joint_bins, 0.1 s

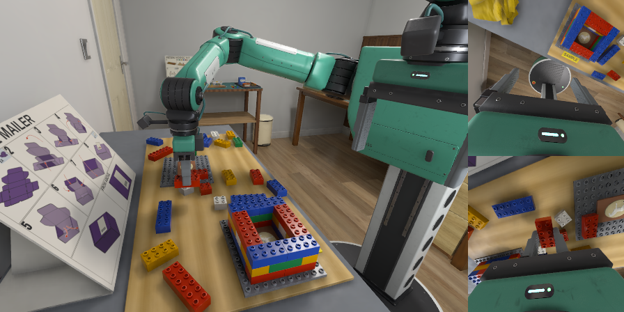R joints 109 41 -118 94 -77 73 -110, 629 -245 83, 1 0 -100, -37 -93 0, 30. L joints 108 40 -83 118 -69 100 -99, 454 134 259, 0 0 -100, 0 -100 0, 110. Torso joints 521. Base. Camera 799 264 389, -47 -77 -42, -86 51 3

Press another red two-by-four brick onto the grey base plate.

128 136 128 127 127 130 118 47 128 128 128 128 128 128 128 255 128 128 128 128
